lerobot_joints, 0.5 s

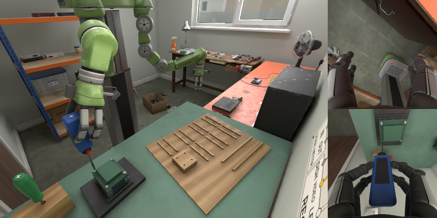R joints 33 18 72 32 101 139 92, 480 -580 1097, -7 -44 -89, 99 -17 1, 35, tips 19 -26 145, 18 25 146, -18 26 146, -18 -26 146. L joints 34 -4 35 81 60 -147 141, 410 425 851, 0 0 -100, 44 -90 0, 126, tips 18 74 147, 18 -74 147, -18 -74 147, -18 74 147. Torso joints 728. Base. Camera 862 -712 1378, -49 69 -54, 83 56 -3
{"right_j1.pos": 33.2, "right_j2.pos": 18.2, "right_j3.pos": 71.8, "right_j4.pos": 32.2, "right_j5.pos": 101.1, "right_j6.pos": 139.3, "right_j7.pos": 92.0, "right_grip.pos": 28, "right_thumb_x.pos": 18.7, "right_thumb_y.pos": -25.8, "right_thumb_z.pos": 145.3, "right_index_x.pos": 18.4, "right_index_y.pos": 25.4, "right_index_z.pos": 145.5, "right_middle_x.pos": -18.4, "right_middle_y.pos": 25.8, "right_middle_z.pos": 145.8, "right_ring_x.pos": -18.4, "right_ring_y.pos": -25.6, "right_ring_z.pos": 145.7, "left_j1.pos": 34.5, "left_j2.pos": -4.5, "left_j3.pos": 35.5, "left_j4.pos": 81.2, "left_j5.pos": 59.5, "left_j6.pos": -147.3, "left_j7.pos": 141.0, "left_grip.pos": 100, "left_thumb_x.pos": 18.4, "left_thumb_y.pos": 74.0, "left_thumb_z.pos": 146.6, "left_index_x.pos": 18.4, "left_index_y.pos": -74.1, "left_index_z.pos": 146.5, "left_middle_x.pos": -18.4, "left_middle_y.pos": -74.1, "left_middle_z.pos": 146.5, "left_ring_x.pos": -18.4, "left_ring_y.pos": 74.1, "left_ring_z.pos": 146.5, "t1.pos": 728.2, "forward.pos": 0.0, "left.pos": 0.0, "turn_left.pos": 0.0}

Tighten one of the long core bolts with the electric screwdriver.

{"right_j1.pos": 33.3, "right_j2.pos": 18.1, "right_j3.pos": 70.7, "right_j4.pos": 32.5, "right_j5.pos": 101.7, "right_j6.pos": 138.6, "right_j7.pos": 92.6, "right_grip.pos": 16, "right_thumb_x.pos": 18.6, "right_thumb_y.pos": -3.0, "right_thumb_z.pos": 137.0, "right_index_x.pos": 18.4, "right_index_y.pos": -7.0, "right_index_z.pos": 131.9, "right_middle_x.pos": -18.4, "right_middle_y.pos": -6.8, "right_middle_z.pos": 132.0, "right_ring_x.pos": -18.4, "right_ring_y.pos": 6.6, "right_ring_z.pos": 132.0, "left_j1.pos": 34.3, "left_j2.pos": -4.5, "left_j3.pos": 35.6, "left_j4.pos": 81.1, "left_j5.pos": 59.6, "left_j6.pos": -147.4, "left_j7.pos": 141.2, "left_grip.pos": 100, "left_thumb_x.pos": 18.4, "left_thumb_y.pos": 74.0, "left_thumb_z.pos": 146.6, "left_index_x.pos": 18.4, "left_index_y.pos": -74.1, "left_index_z.pos": 146.5, "left_middle_x.pos": -18.4, "left_middle_y.pos": -74.1, "left_middle_z.pos": 146.5, "left_ring_x.pos": -18.4, "left_ring_y.pos": 74.1, "left_ring_z.pos": 146.5, "t1.pos": 727.9, "forward.pos": -0.1, "left.pos": 0.0, "turn_left.pos": 0.0}
